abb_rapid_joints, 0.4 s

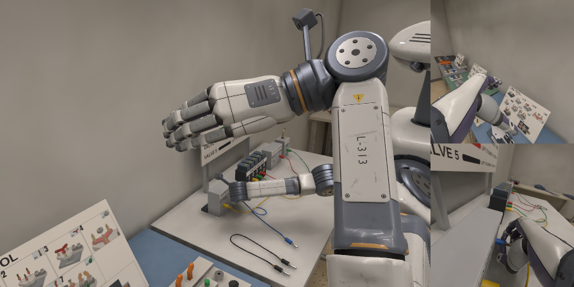R joints 42 7 -51 58 -19 -99 135, 663 -223 35, 44 -23 -87, -7 -97 22, 1, tips 15 36 105, 19 58 108, 7 45 63, -10 43 56, -22 42 51. L joints -57 85 127 133 76 -107 96, 343 433 615, 73 -16 -67, -41 -88 -24, 96, tips 15 12 123, 21 -106 124, 4 -106 125, -13 -107 122, -28 -104 102. Torso joints 812. Base. Camera 71 803 773, 52 -77 -37, -83 -56 -1
T_ROB_R: MoveAbsJ [42.3,7.2,-50.7,57.7,-18.7,-98.6,134.6], vmax, fine, tool0;
T_ROB_R: g_MoveTo 0.9;
T_ROB_R: Set_thumb [15.0,35.6,105.5];
T_ROB_R: Set_index [19.0,58.2,108.1];
T_ROB_R: Set_middle [6.7,44.9,63.2];
T_ROB_R: Set_ring [-9.8,42.6,56.0];
T_ROB_R: Set_little [-22.3,41.6,50.7];
T_ROB_L: MoveAbsJ [-56.7,85.4,127.2,132.8,76.5,-107.1,96.3], vmax, fine, tool0;
T_ROB_L: g_MoveTo 96.0;
T_ROB_L: Set_thumb [15.0,12.0,123.1];
T_ROB_L: Set_index [21.1,-105.6,124.2];
T_ROB_L: Set_middle [4.0,-106.2,125.3];
T_ROB_L: Set_ring [-12.6,-106.9,121.5];
T_ROB_L: Set_little [-28.2,-104.4,102.2];
Set_torso [812.2];
Set_base [0.0,0.0,0.0];

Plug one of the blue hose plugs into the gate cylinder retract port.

T_ROB_R: MoveAbsJ [42.2,7.2,-50.7,57.7,-18.8,-98.6,134.7], vmax, fine, tool0;
T_ROB_R: g_MoveTo 8.2;
T_ROB_R: Set_thumb [15.0,30.3,106.5];
T_ROB_R: Set_index [18.0,62.7,108.3];
T_ROB_R: Set_middle [6.7,45.0,63.1];
T_ROB_R: Set_ring [-9.8,42.8,55.8];
T_ROB_R: Set_little [-22.1,41.6,50.6];
